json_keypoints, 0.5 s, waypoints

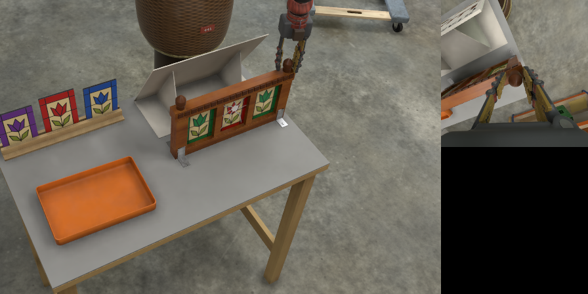R 618 58 236, 1 1 -100, 34 94 2, 42. Base. Camera 1642 -870 1354, -54 38 -75, 48 87 9
{"arm": {"points": [617.0, 56.2, 356.1, 607.7, 28.8, 235.6, 629.0, 86.9, 236.7]}, "base": [0.0, 0.0, 0.000]}

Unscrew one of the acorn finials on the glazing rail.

{"arm": {"points": [617.4, 56.3, 356.2, 607.8, 57.7, 236.1, 629.7, 57.6, 236.3]}, "base": [0.0, 0.1, 0.000]}
